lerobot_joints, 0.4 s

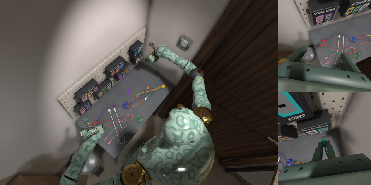R joints 84 51 -79 67 101 -70 23, 656 -392 1036, 49 11 -87, 21 -98 -1, 15. L joints 72 72 -69 136 89 -86 69, 425 254 1061, 47 -18 -87, -35 -94 0, 110. Torso joints 379. Base. Camera 103 288 2103, 29 -36 -89, -63 -77 11
{"right_j1.pos": 84.3, "right_j2.pos": 50.7, "right_j3.pos": -79.4, "right_j4.pos": 66.9, "right_j5.pos": 100.5, "right_j6.pos": -69.7, "right_j7.pos": 22.9, "right_grip.pos": 13, "left_j1.pos": 72.2, "left_j2.pos": 72.4, "left_j3.pos": -68.7, "left_j4.pos": 136.0, "left_j5.pos": 89.4, "left_j6.pos": -85.7, "left_j7.pos": 69.2, "left_grip.pos": 100, "t1.pos": 379.1, "forward.pos": 0.0, "left.pos": 0.0, "turn_left.pos": 0.0}

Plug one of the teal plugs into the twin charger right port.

{"right_j1.pos": 84.6, "right_j2.pos": 50.1, "right_j3.pos": -79.6, "right_j4.pos": 66.2, "right_j5.pos": 100.4, "right_j6.pos": -69.7, "right_j7.pos": 23.1, "right_grip.pos": 0, "left_j1.pos": 72.1, "left_j2.pos": 72.4, "left_j3.pos": -68.7, "left_j4.pos": 135.9, "left_j5.pos": 89.4, "left_j6.pos": -85.6, "left_j7.pos": 69.1, "left_grip.pos": 100, "t1.pos": 379.0, "forward.pos": -0.1, "left.pos": 0.1, "turn_left.pos": 0.0}
